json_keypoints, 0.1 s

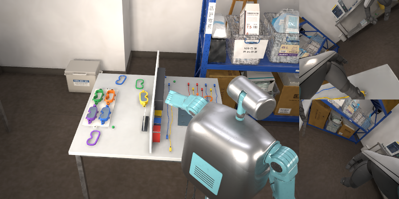R 357 -52 93, 0 0 -100, 100 2 0, 30, tips 16 24 125, 21 69 125, 4 70 126. L 350 208 92, 0 0 -100, -92 40 0, 71, tips 15 12 123, 15 -104 124, 6 -44 74. Base. Camera -976 -543 1483, 52 60 -60, 76 -65 1
{"right": {"points": [357.7, -51.8, 212.5, 332.3, -52.2, 92.6, 382.5, -51.1, 92.5], "thumb": [15.6, 24.1, 124.7], "index": [21.1, 69.2, 125.4], "middle": [3.9, 69.5, 125.8]}, "left": {"points": [350.7, 207.6, 211.9, 308.5, 225.6, 92.1, 392.0, 189.6, 91.7], "thumb": [14.8, 12.2, 122.7], "index": [15.4, -104.0, 124.3], "middle": [6.0, -43.5, 74.4]}, "base": [0.0, 0.0, 0.000]}

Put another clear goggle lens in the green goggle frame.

{"right": {"points": [357.0, -52.2, 212.7, 331.9, -52.4, 92.8, 381.8, -51.4, 92.7], "thumb": [15.5, 24.7, 124.7], "index": [21.1, 69.2, 125.3], "middle": [3.9, 69.6, 125.8]}, "left": {"points": [350.1, 207.2, 212.2, 307.9, 225.3, 92.3, 391.6, 189.2, 92.0], "thumb": [14.8, 11.9, 123.0], "index": [16.0, -105.5, 123.6], "middle": [6.0, -43.5, 74.3]}, "base": [31.3, 25.9, 0.019]}
